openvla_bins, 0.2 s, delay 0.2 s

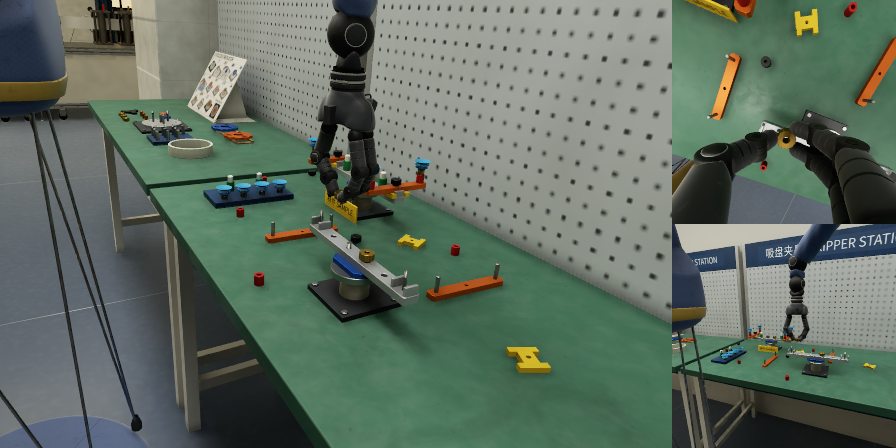R 9 -65 908, -6 92 39, 74 30 -60, 14, tips 0 -19 176, 15 17 178, -15 18 178. Base. Camera 446, 6 -92 -38

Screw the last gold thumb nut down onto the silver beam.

132 139 108 130 108 119 1 128 128 128 128 128 128 128 128 128 128 128 128
